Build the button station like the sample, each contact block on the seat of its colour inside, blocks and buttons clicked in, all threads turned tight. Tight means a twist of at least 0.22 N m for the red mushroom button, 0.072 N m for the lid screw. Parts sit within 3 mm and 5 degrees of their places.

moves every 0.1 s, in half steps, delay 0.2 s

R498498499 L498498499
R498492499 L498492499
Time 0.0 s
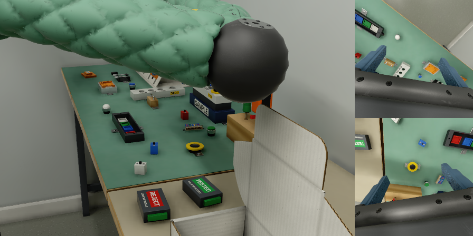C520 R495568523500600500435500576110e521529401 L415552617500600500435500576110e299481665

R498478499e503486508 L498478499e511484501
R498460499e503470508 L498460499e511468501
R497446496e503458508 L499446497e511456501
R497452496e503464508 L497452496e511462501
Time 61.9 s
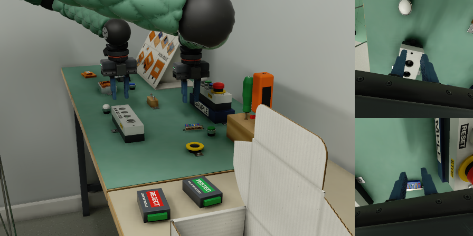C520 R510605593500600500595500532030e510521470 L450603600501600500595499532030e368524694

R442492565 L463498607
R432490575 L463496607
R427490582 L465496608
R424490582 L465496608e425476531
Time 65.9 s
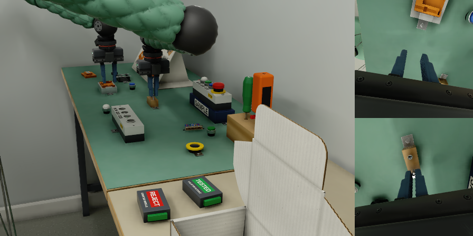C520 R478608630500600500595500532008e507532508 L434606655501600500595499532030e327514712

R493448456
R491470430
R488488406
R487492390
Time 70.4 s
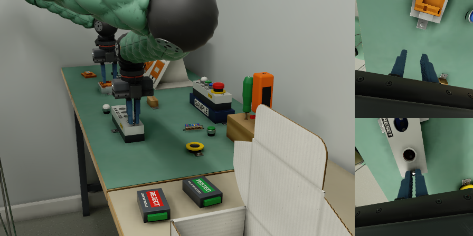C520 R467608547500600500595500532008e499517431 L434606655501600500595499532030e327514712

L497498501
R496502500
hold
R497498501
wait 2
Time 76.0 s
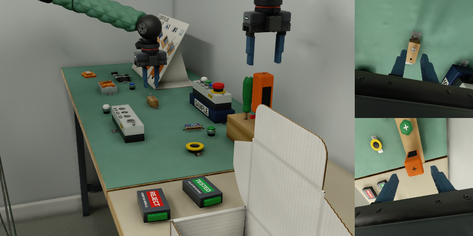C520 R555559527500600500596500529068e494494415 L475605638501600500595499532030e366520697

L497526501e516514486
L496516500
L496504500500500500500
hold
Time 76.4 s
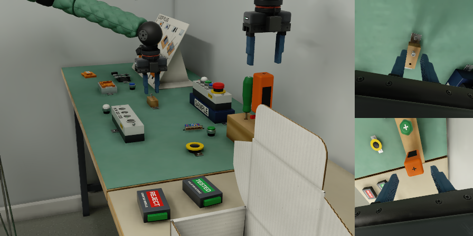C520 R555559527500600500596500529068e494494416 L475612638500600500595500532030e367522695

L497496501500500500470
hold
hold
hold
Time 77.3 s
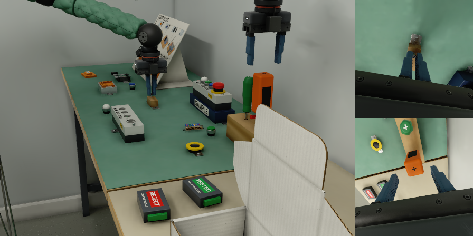C520 R555559527500600500596500529068e494494415 L475613638500600500595500532008e367522695

L495448497
L491450491
L484462474
L475476453
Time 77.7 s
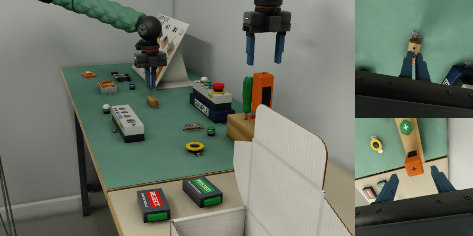C520 R555559527500600500596500529068e494494415 L475604637500600500595500532008e366518697

L463486432e516502490
L456486419e520504488
L452484410e521508486
L447486406e523516482
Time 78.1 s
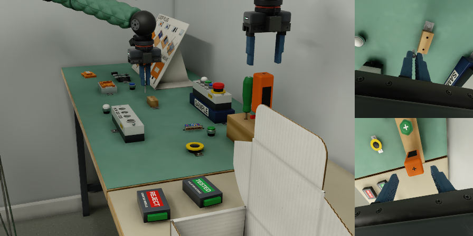C520 R555559527500600500596500529068e494494415 L468600625501600500595499532008e367517697

L446484403e525514481
L448486408e529514479
L454488415e529512479
L461492431
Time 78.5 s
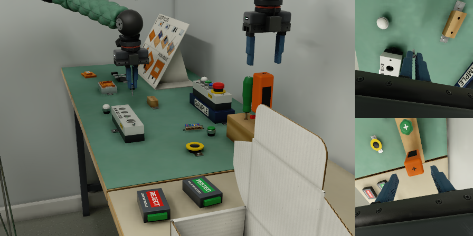C520 R555559527500600500596500529068e494494416 L458597605501600500595499532008e371519694

L472500450
L481508468
L489506486
hold
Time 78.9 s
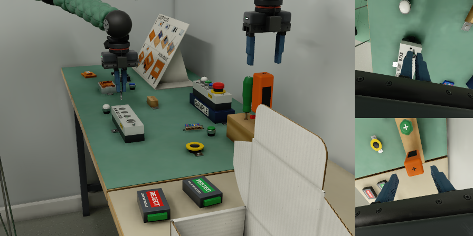C520 R555559527500600500596500529068e494494416 L452598594500600500595500532008e374522691

hold
hold
hold
hold
hold
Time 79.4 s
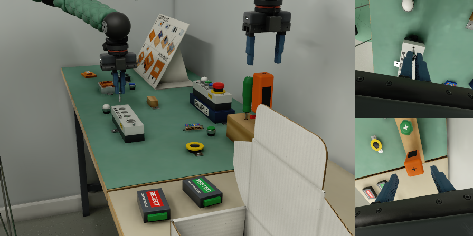C520 R555559527500600500596500529068e494494416 L452598593500600500595500532008e374522691

L498508499
L496518498
L496520498
L497516501
hold
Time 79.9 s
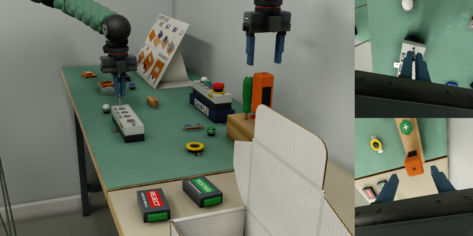C520 R555559527500600500596500529068e494494416 L452601593500600500595500532008e374524690

hold
hold
hold
L496508498
L496518498
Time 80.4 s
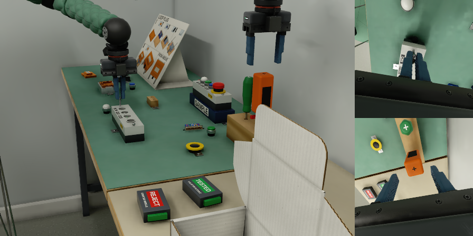C520 R555559527500600500596500529068e494494416 L452603593500600500595500532008e374524690

L496522500
L497520501
L497516501
L496512498
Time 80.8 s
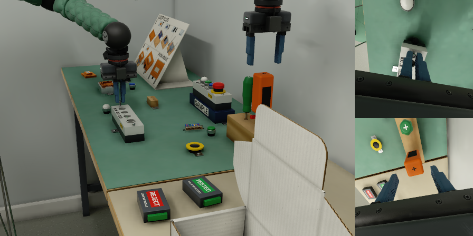C520 R555559527500600500596500529068e494494416 L452607593500600500595500532008e374527689

hold
hold
hold
L497498501
hold
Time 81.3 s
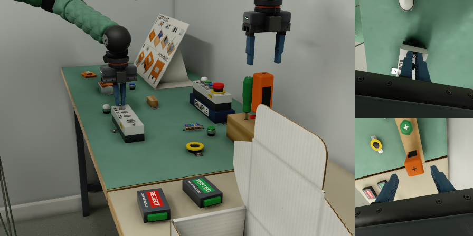C520 R555559527500600500596500529068e494494416 L452608593500600500595500532008e374528689

hold
hold
L497498501500500500514
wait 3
R496502498 L496490498
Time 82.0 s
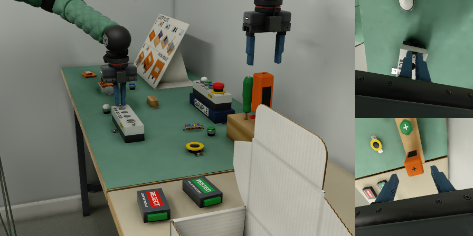C520 R555559527500600500596500529068e494494416 L452608593500600500595500532022e373528689

R496520498500496500500 L496474498
R499540497501494498500 L495464502500500500526
R498560499501494498500 L487470511
R497572501 L476480524
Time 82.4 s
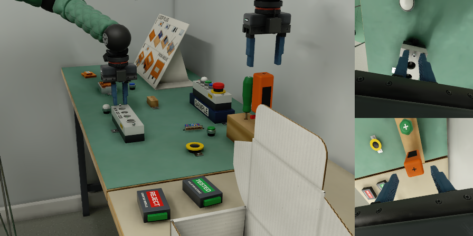C520 R555562527500600500595500530068e494495416 L452605593500600500595500532032e374526690

R496574503 L463490542
R497564501 L448496557
R496546498 L438500569
R496530498 L431502577e418484546
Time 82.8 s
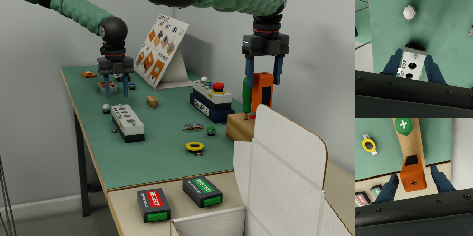C520 R556577527500600501595499532068e495498417 L447602599500600500595500532048e365524696

L429502581e415478544
R497500501500500500460 L431502577
R497498501500500500460 L438504567
R497498501500500500460 L450510553
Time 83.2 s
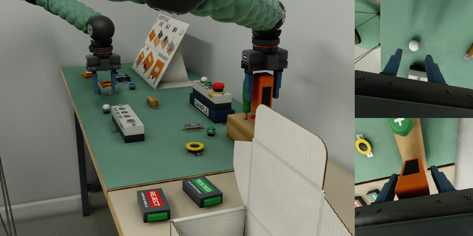C520 R556582527501600501595499532068e495499418 L433603615500600500595500532048e346520706

R498496499500500500460 L467514537
R498496499500500500490 L481516519
R498496499500500500490 L491508509
R498496499500500500490
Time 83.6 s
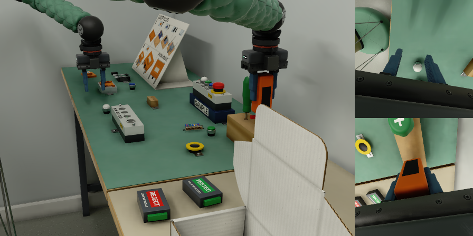C520 R556583527501600501595499532042e495499418 L425606625500600500595500532048e335519709

hold
R496488500
R496468500
R497442501
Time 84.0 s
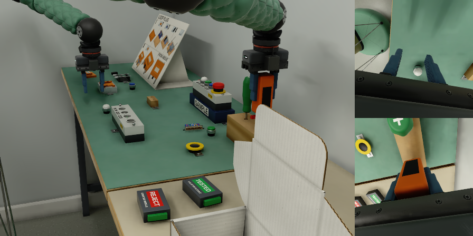C520 R556583527500600501595500532042e495499418 L424606626500600500595500532048e334520709

R497416501 L496498500
R495412502498500499500
R493424501497500501500
R485444508e511488514
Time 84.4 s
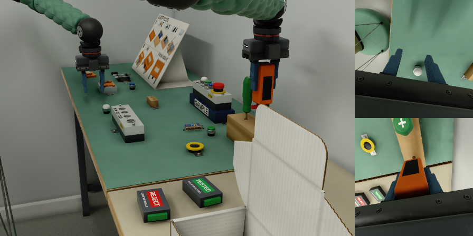C520 R556571527501600501595499532042e494496416 L424607626500600500595500532048e334520709

R470468518
R450486531
R428494544
R414496553
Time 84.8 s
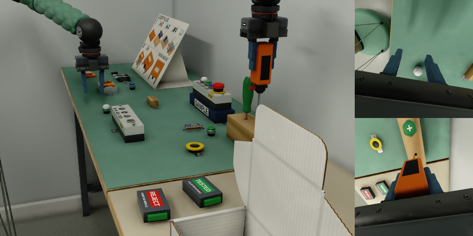C520 R552562529500600500595500532042e495494417 L424607626500600500595500532048e334520709

R403498558500502500500
R402498560
R401498562
R401498562e525512547
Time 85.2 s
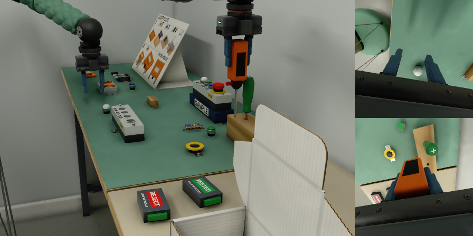C520 R535562540500600499595500531042e497496421 L424607626500600500595500532048e334520709

R402498560
R399498561
R399500561500502500500
R399498561
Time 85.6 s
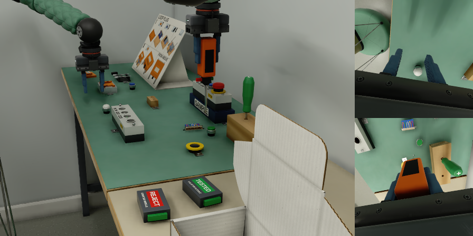C520 R515563553500600499595500531042e501499429 L424607626500600500595500532048e335520709

R402498560e529520571
R402498560e529520575
R402498560e528522582
R399498561502502501500e525526592
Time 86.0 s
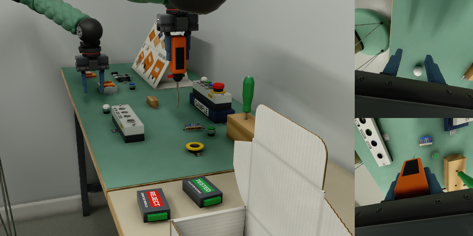C520 R495564566500600499595500530042e507503442 L424607626500600500595500532048e335520709

R401498562e522528597
R402498560e519526602
R399498561
R405498559500500500500
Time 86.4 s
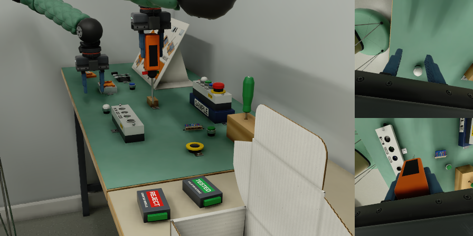C520 R475564578500600500596500529042e511508460 L424607626500600500595500532048e335520709

R413502552
R429504542500502500500
R449510530
R469510516
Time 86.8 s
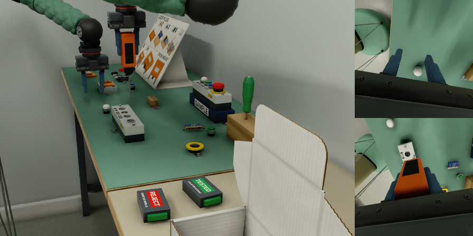C520 R457565590500600500596500529042e513513480 L424607626500600500595500532048e335520709

R487504504
R496498500
hold
hold
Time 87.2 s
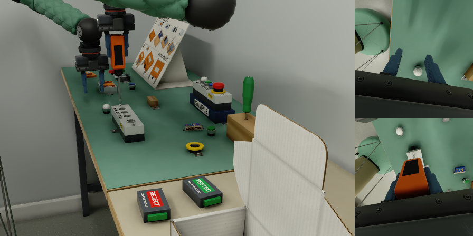C520 R451568593500600500596500529042e513515484 L424607626500600500595500532048e335520709

hold
hold
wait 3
R499496497 L499498497
hold
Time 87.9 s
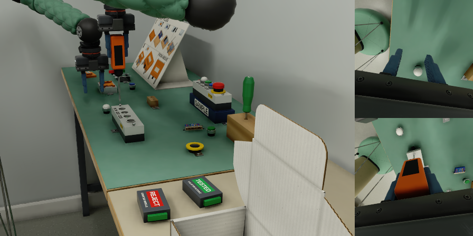C520 R451568593500600500596500529042e513515484 L424607626500600500595500532048e335520709

hold
hold
R496502503
R495508504
R496512503
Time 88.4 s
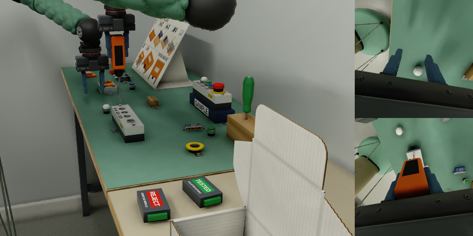C520 R452568593500600500596500529042e513515484 L424607626500600500595500532048e335520709

R497512501
R498510499500500500500
R497510501
R497514501
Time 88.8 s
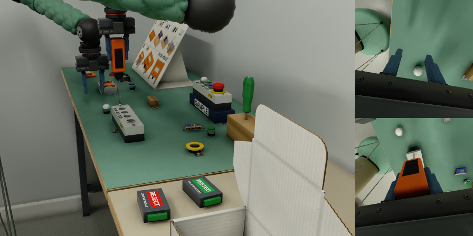C520 R452571594500600499596500529042e513517485 L424607626500600500595500532048e335520709

R497516501e499506502
R498518499e498506499
hold
hold
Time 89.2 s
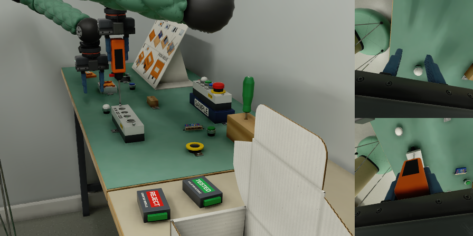C520 R452571594500600499596500529042e513516485 L424607625500600500595500532048e335520709

hold
hold
hold
hold
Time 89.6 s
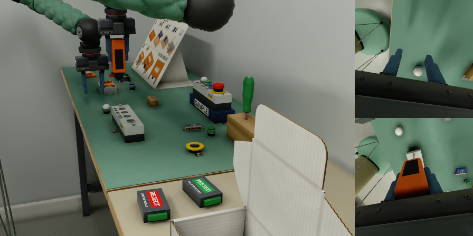C520 R452571594500600499596500529042e513516485 L424607626500600500595500532048e335520709

hold
hold
hold
hold
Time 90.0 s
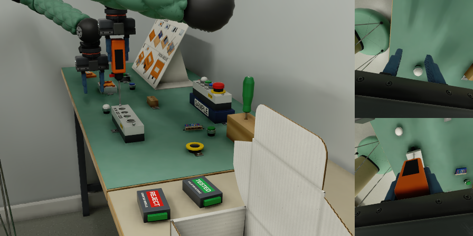C520 R452571594500600499596500529042e513516485 L424607626500600500595500532048e335520709

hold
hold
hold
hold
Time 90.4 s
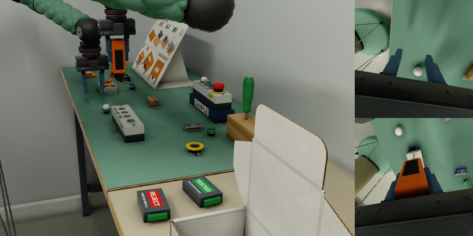C520 R452571594500600499596500529042e513516485 L424607626500600500595500532048e335520709

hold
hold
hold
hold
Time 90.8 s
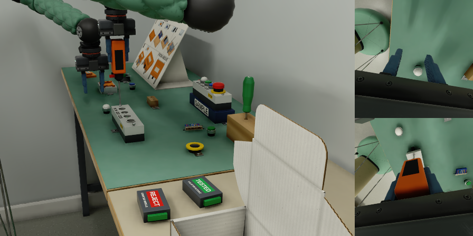C520 R452571594500600499596500529042e513516485 L424607626500600500595500532048e335520709

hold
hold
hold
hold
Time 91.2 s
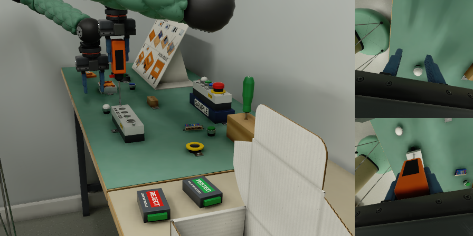C520 R452571594500600499595501531042e513516485 L424607626500600500595500532048e335520709

R496490500
R496470498
R499458488
R504448475
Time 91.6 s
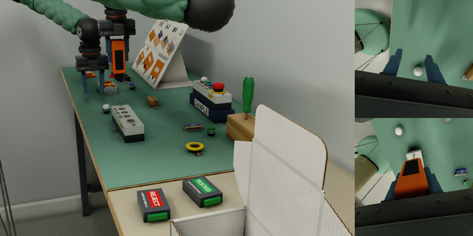C520 R452571594500600499595500530042e513517485 L424607626500600500595500532048e335520709

R512454450
R517488428
R528500411
R536502399e483478379
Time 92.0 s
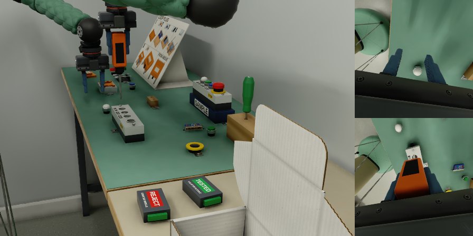C520 R454565587500600500596500529042e513512473 L424606625500600500595500532048e335520709

R540502392e475472368
R536500390e467472368
R529498400e463474380
R525500412e463472398
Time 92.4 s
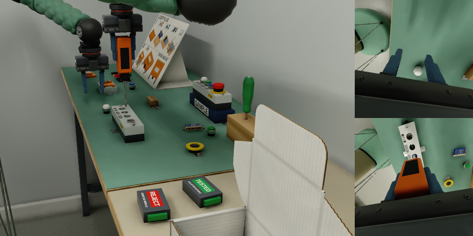C520 R461566566500600500596500529042e507507446 L424607625500600500595500532048e335520709

R519504438
R513506457
R506504480
hold
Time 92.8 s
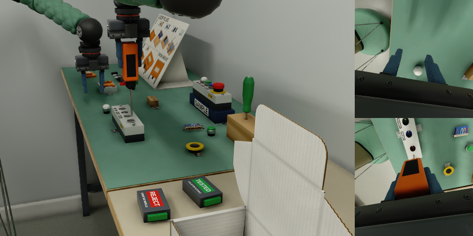C520 R466567549500600500596500529042e500502428 L424606625500600500595500532048e335520709

R497496501
hold
hold
hold
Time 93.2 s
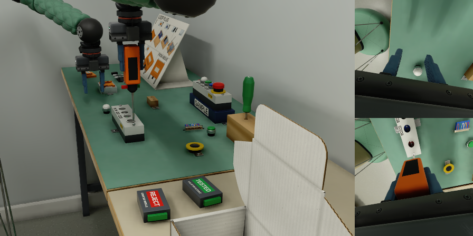C520 R467568548500600500596500529042e500502427 L424607626500600500595500532048e335520709

hold
hold
hold
hold
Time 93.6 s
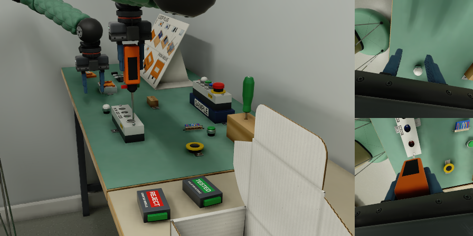C520 R467567548500600500596500529042e500502427 L424607625500600500595500532048e335520709

hold
hold
R497496501
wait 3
R495502502
R495508502
R497512501
R498512499
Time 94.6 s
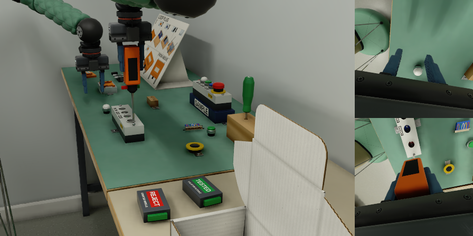C520 R467569548500600500596500529042e500503427 L424607625500600500595500532048e335520709

R498510499
R496514500
R496516503
R497518501
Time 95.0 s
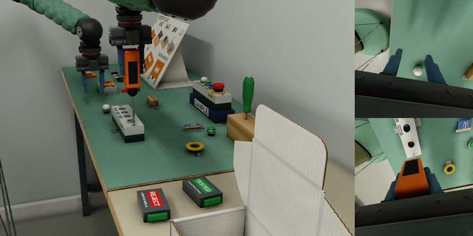C520 R467570548501600499596500529042e500503428 L424607625500600500595500532048e335520709

hold
hold
hold
hold
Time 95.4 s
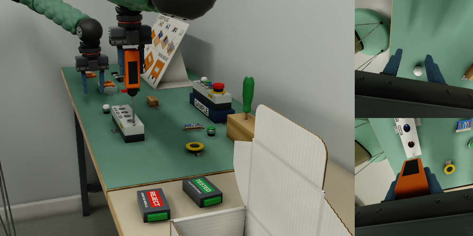C520 R467571548500600499596500529042e500503428 L424607625500600500595500532048e335520709

hold
hold
hold
hold
